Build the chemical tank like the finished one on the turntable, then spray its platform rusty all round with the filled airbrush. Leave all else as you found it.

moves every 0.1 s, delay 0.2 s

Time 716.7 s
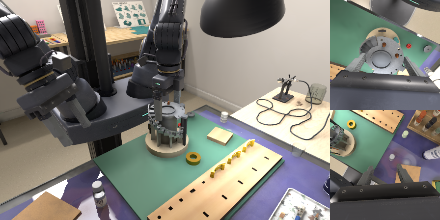C530 R451574347541591490475500403061e371490398 L503586397500600500552500585101e513483461

L522469503502490505461
L540485504504482510500
L549500494506473515500
L543506475506466519500
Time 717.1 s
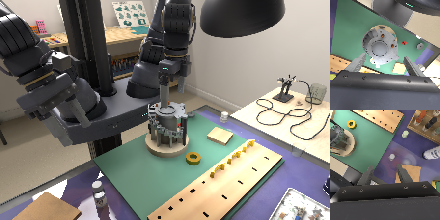C530 R451574348541591490475500403061e371490398 L512576398493600502540501591101e516483467

L526507457504464520500
L505507445501468518500
L492514450499476513500e509520463
L490527468499486508500e506517471
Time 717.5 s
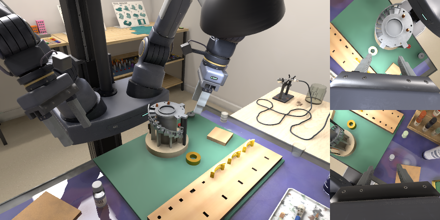C530 R451574347541591490475500403061e371490398 L524578383466594499495500600062e525490453

L495538488499495503500e506514479
L498544497
L499545500
L499544501
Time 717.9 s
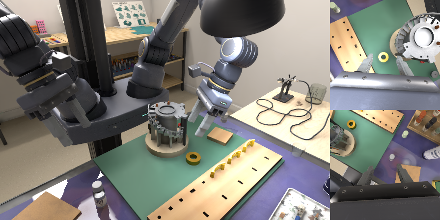C530 R451574348541591490475500403061e370490399 L522593374460591493482499598062e528497442

L500538502
L500529501
L500517501
L500507501
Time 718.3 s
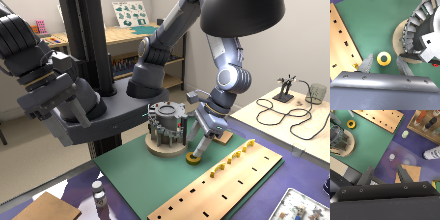C530 R451574348541591490475500403061e370490399 L522608374460591493482500598062e532504436

L500501501
hold
hold
L499504500
L499509500500499500500
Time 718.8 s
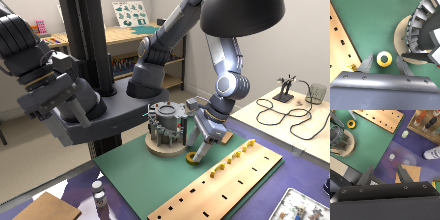C530 R451574348541591490475500403061e370490399 L522610374460591493482500598062e533505436

L500512500
L500511501
L500506501
hold
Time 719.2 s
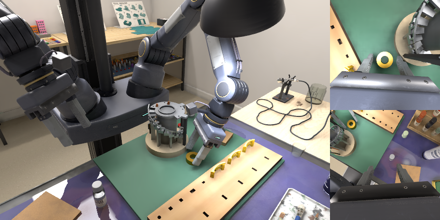C530 R451574347541591490475500403061e370490399 L521615374460591493482500598062e533507434

hold
L500499501499500500481
hold
hold
hold
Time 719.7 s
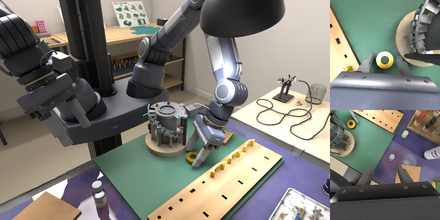C530 R451574348541591490475500403061e370490399 L522615374460591492482500598056e534507434

hold
hold
L500497501
L500494501
L500491501
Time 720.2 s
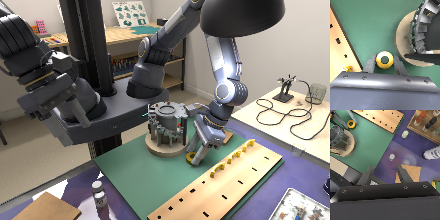C530 R451574348541591490475500403061e370490399 L521615374460591492482500598045e534507434

L500489501
L500490501
hold
hold
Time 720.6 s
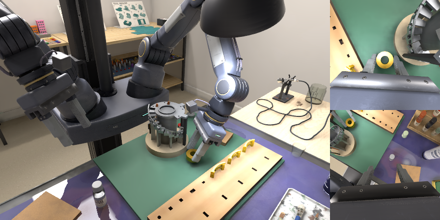C530 R451574348541591490475500403061e370490399 L522611374460591492482501598045e533505436

hold
L500490501
L500478501
L499458500e488481514
L499443501
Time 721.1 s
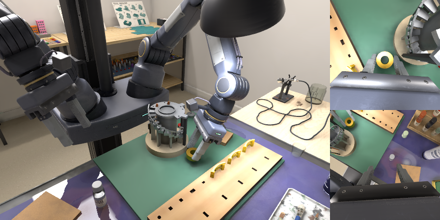C530 R451574347541591490475500403061e370490399 L522609374460591492482500598045e532503437

L497433503
L494437508
L479452523
L464473539
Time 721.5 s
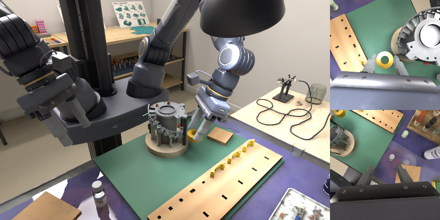C530 R451574348541591490475500403061e371490399 L521586375460591492482501598045e526493447

L455488547
L457495545
L471504531
L486510515
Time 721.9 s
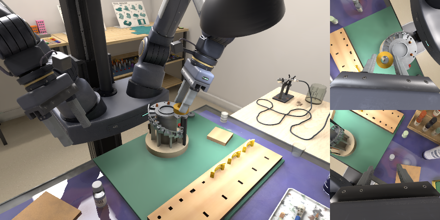C530 R451574348541591490475500403061e371490398 L506576389460591492481501598045e520485465

L496510504
L499507502
hold
L500501501
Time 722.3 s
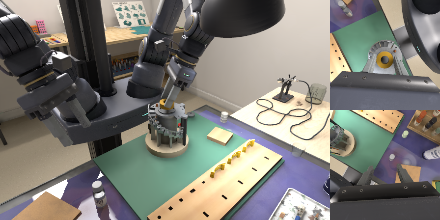C530 R451574347541591490475500403061e371490398 L501579395460591492482501598045e519484466

hold
hold
hold
L500499501499500507500
L500499501498500512500e508504498
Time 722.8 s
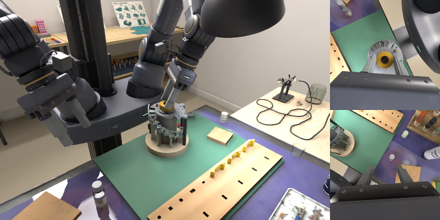C530 R451574348541591490475500403061e371490398 L501580395460591492482500598045e519484466

L501501501498500510500
L500502501
L500502502
hold
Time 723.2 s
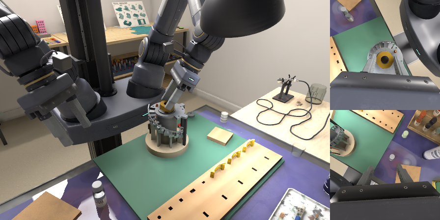C530 R451574348541591490475500403061e371490398 L501580395449586490482500598045e522486465

L502500501
L502500501
L501502501501500496500
L499503501501500492500
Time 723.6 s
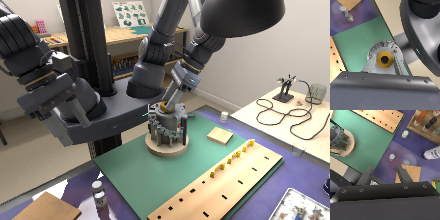C530 R451574348541591490475500403061e371490398 L502580395449586490482500598045e522486465

L497504501501500491500
L498505501501500492500
L499503501
hold
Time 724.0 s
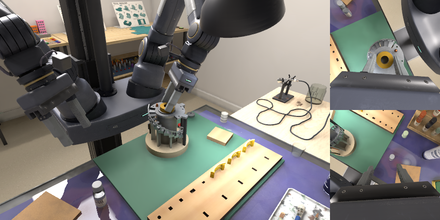C530 R451574348541591490475500403061e371490398 L501582395459591492482500598045e520485464

hold
L499500501500500500508
hold
hold
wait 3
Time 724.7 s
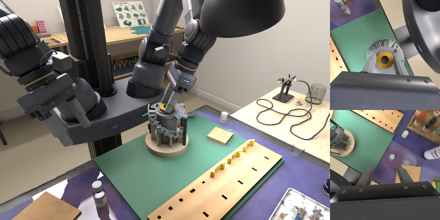C530 R451574348541591490475500403061e371490398 L501582395460591492482500598053e519485464

L500495501
L500487501
L504482506500494498500
L510482516501483495500
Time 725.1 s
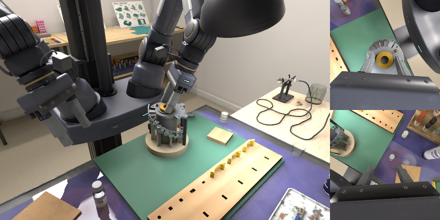C530 R451574347541591490475500403061e371490398 L501581395460591492482500598053e519484465

L518492529503469492497
L525506539505458490500
L529521545507453490500
L531532547509450491500
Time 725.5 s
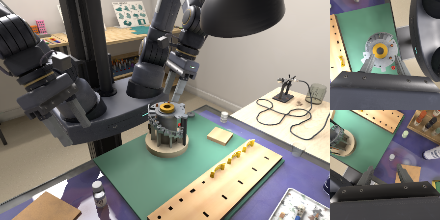C530 R451574348541591490475500403061e371490398 L507578405474595483447500585053e514481481

L529540547511451493500
L527544545512454494500
L525547545512456496500
L523546543512457498500
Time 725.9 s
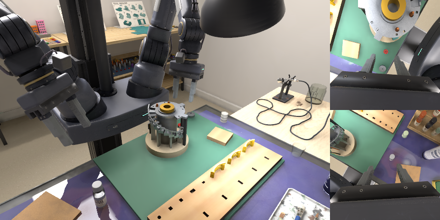C530 R451574348541591490475500403061e371490398 L519593423495599487405500532050e513481487

L518538535509466499500
L511527522506479500500
L505516511503490500500
L501507504501496500500
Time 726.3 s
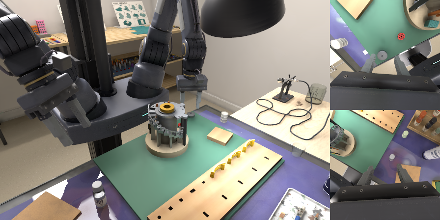C530 R451574348541591490475500403061e371490398 L527609437500600499401500485050e516482475

hold
hold
hold
L501505500
L502511500
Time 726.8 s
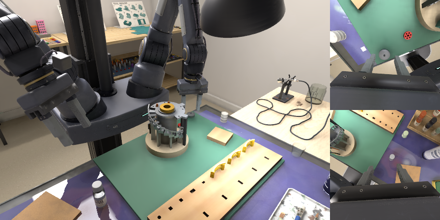C530 R451574348541591490475500403061e371490398 L527611438500600500402500482050e516482472

L501514500
L500511500
L499507501
hold
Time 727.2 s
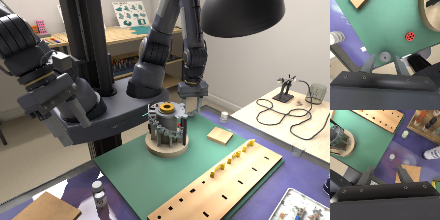C530 R451574348541591490475500403061e371490398 L527615438500600500402500482050e519484466

L500500500
L500499500500500500482
hold
hold
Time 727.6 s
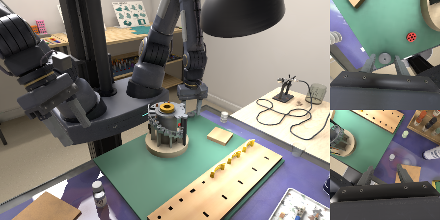C530 R451574348541591490475500403061e371490398 L527616438500600500402500482050e519484465

hold
L500500501
hold
L500499501500500500497
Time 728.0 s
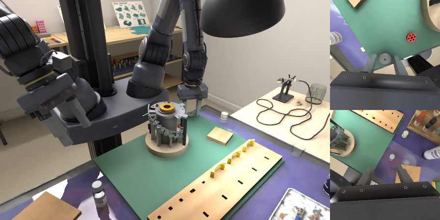C530 R451574348541591490475500403061e371490398 L527616438500600500402500482033e519484465

L500496501
L500492501e493496506
L500490501500500500496e492495510
L499489501500500500509e494496512
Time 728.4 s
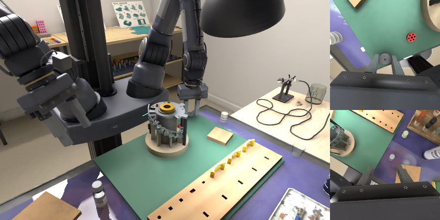C530 R451574348541591490475500403061e371490398 L527615438500600500402500482032e518484466

L500493501500500500490e497498510
L500497500e499499504
L500500500500500500509
hold
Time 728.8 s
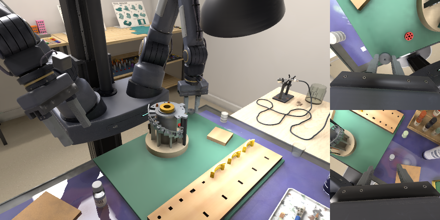C530 R451574348541591490475500403061e371490398 L527612438500600500402500482032e516483470

hold
hold
hold
hold
L499493499500501500500
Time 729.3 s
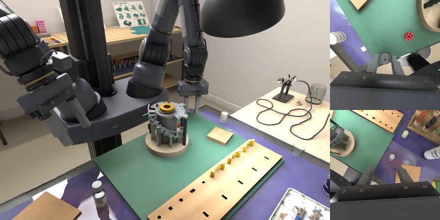C530 R451574348541591490475500403061e371490398 L527612438500600500402500482032e516483470

L497485496500504500500
L491473485500511500500
L484466474500518500500
L478459465500524500500
L477457464500527500500
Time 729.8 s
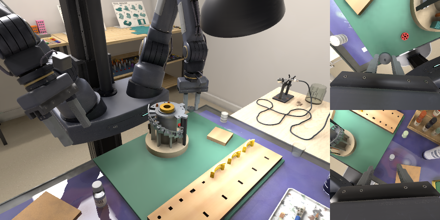C530 R451574348541591490475500403061e371490398 L525604434500600500400500492032e513481477

L476455462499528500500
L475456460499529500500
L474462458500530500500
L473467455500532500500
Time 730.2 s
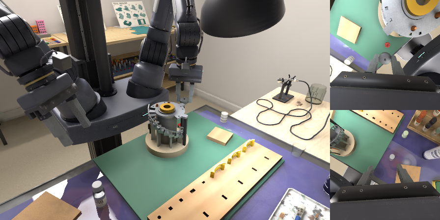C530 R451574348541591490475500403061e371490398 L516587418500600499404500529032e511480480

L473478456500532501500
L475489461500528501500
L483500473500519501500
L492507488499509500500
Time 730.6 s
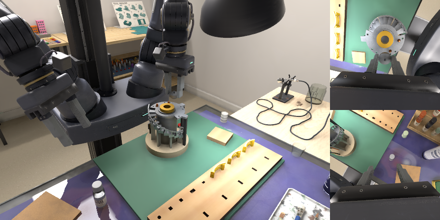C530 R451574348541591490475500403061e371490398 L505575400500600500426500567032e509481468

L499508498
L500505501
L501503501
hold
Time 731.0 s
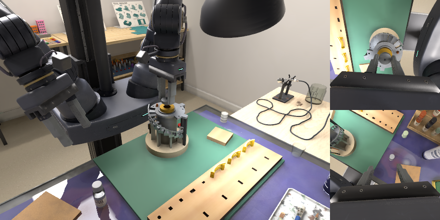C530 R451574348541591490475500403061e371490398 L502577395500600500435500576032e509481464

hold
hold
L500500502
L500502502
L500503502
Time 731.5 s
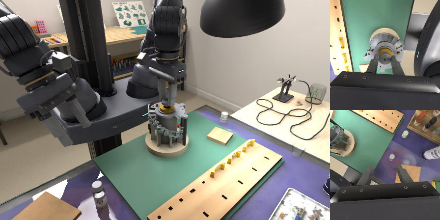C530 R451574348541591490475500403061e371490398 L502578395499600499435500576032e509481464

L500504501
L500504501
L500505501
L500505502
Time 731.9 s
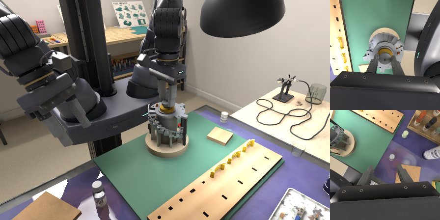C530 R451574348541591490475500403061e371490398 L502579395499600499435500576032e509482463

L500504501
L500502501
hold
hold
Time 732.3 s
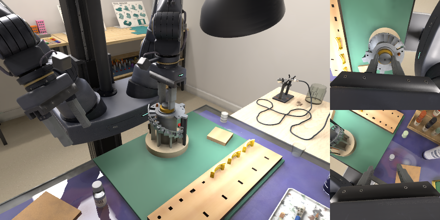C530 R451574348541591490475500403061e371490398 L502581395500600499435500576032e509482462

L500501501500500500508
hold
hold
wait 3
L500495501
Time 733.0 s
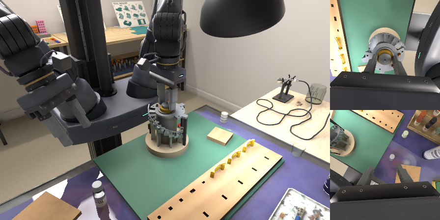C530 R451574348541591490475500403061e371490398 L502582395500600500435500576040e509482462

L500488501
L502483506500497500500
L507481517500491500500
L515489530500483500496
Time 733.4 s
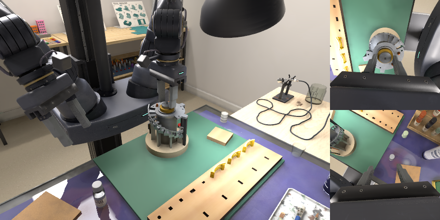C530 R451574347541591490475500403061e371490398 L502578396500600500434500575040e509481464

L522505543500476500500
L524524547501474500500
L521539542501477500500
L516548531501482500500
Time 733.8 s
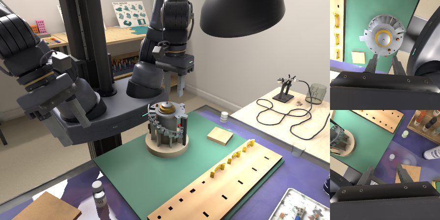C530 R451574348541591490475500403061e371490398 L510579410500600499415500553036e511480478

L511553522500487500500e501502476
L507553514500492499500
L503547507
L501539503500499500500
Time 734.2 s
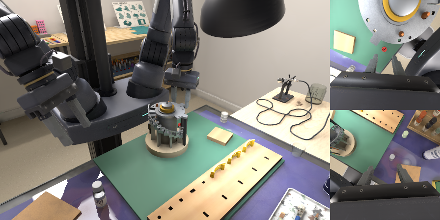C530 R451574348541591490475500403061e371490398 L515600420500600500406500535036e512481470

L500529501
L500516501
hold
hold
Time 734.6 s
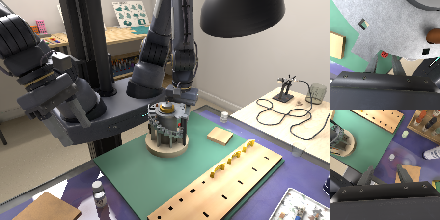C530 R451574347541591490475500403061e371490398 L515613421500600500406500534036e513484457

hold
L500504501
L500510501
L500512501
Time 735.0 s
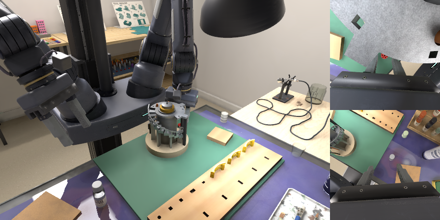C530 R451574348541591490475500403061e371490398 L516613421500600500406500534036e514485456

L500511500
hold
L500502501
hold
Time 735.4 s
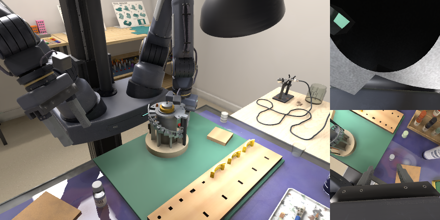C530 R451574347541591490475500403061e371490398 L516618421500600500406500534036e514487451

L500500501500500500478
L500499501
hold
hold
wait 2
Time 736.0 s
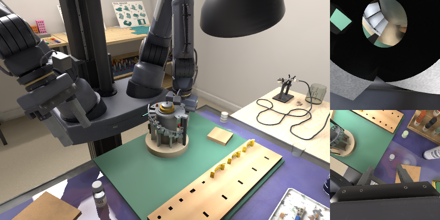C530 R451574348541591490475500403061e371490398 L516618421500600500406500534019e514487451

hold
L500500501500500500495
L500498501
L500494501
L500491501
L500489501
L500490500
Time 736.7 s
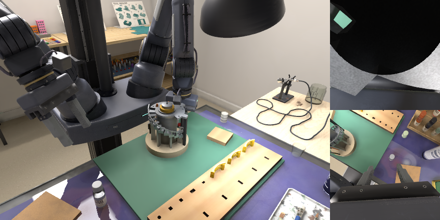C530 R451574348541591490475500403061e371490398 L516616421500600500406500534018e514486453

hold
hold
hold
L499491501
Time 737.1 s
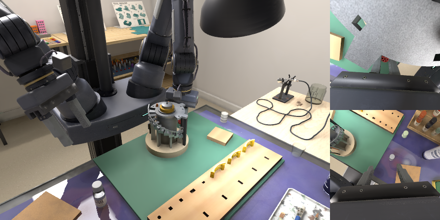C530 R451574348541591490475500403061e371490398 L516614421500600500406500534018e514485456

L499480501
L499462499
L498448497
L494438491
